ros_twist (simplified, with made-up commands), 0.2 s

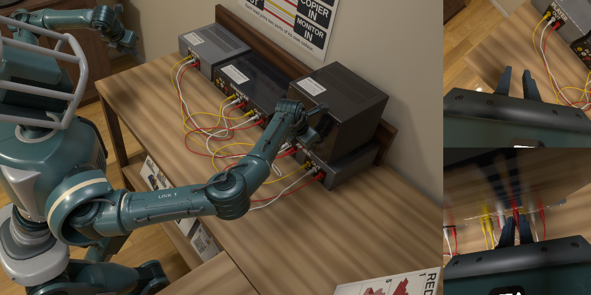R 682 -271 135, 50 1 -87, 1 -100 0, 11. L 415 354 204, 42 28 -86, 57 -82 0, 23. Base. Camera 1 -793 993, 39 55 -73, 83 -56 2

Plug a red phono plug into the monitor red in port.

right_twist: {linear: {x: -0.002, y: 0.001, z: 0.000}, angular: {x: 0.00, y: 0.00, z: 0.00}}
right_gripper: {position: 0.026}
left_twist: {linear: {x: 0.000, y: 0.000, z: 0.000}, angular: {x: 0.00, y: 0.00, z: 0.00}}
left_gripper: {position: 0.023}
cmd_vel: {linear: {x: 0.000, y: 0.000}, angular: {z: 0.00}}
